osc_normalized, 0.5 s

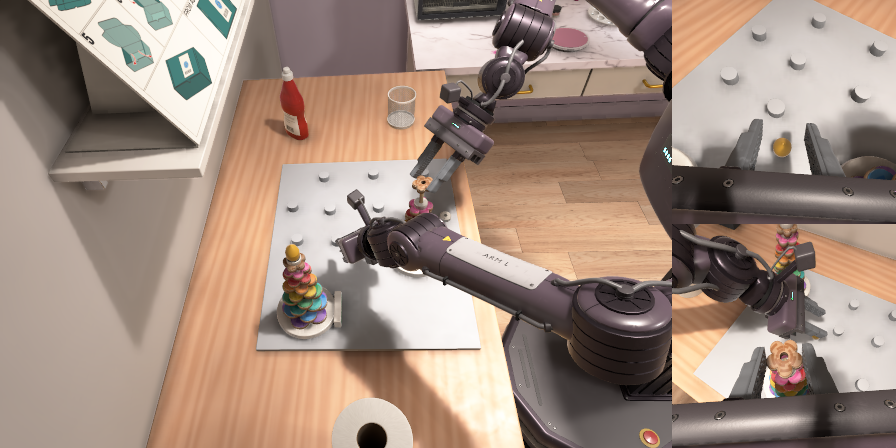R 530 -54 243, 58 41 -70, 58 -81 0, 36. L 670 -46 83, 36 -61 -71, -86 -50 0, 42. Camera 626 551 856, 8 -63 -77, -100 -4 -7

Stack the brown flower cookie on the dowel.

[0.003, -0.004, -0.058, 0.001, 0.002, 0.081, 0.43, 0.000, 0.000, 0.000, 0.000, 0.000, 0.000, 0.23]
